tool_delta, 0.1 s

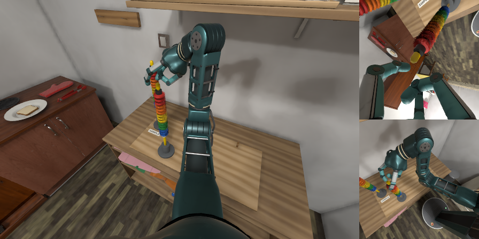R -85 254 449, -65 76 9, 3 13 -99, 41, tips 0 -30 145, -19 -11 99, -30 18 153. Base. Head 23 45. Camera 772, 0 70 71, 100 0 0

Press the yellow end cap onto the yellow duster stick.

R505504509500500500499t500500500i500500500m500500500 B500500500
